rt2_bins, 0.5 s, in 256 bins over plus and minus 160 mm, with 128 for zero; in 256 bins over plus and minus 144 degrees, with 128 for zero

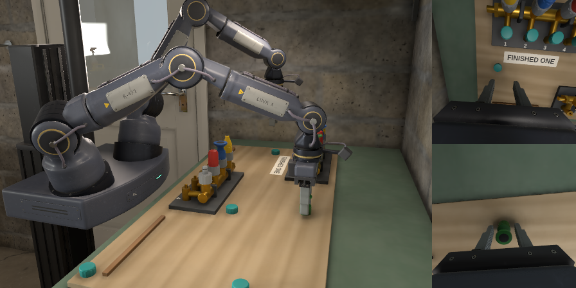R 630 -17 35, 0 0 -100, 1 -100 0, 46. L 461 430 144, 0 0 -100, 1 -100 0, 40. Base. Camera 715 -909 447, -32 91 -27, 94 33 -3

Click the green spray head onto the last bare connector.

0 128 128 128 128 128 128 241 128 128 128 128 128 128 162 128 128 128
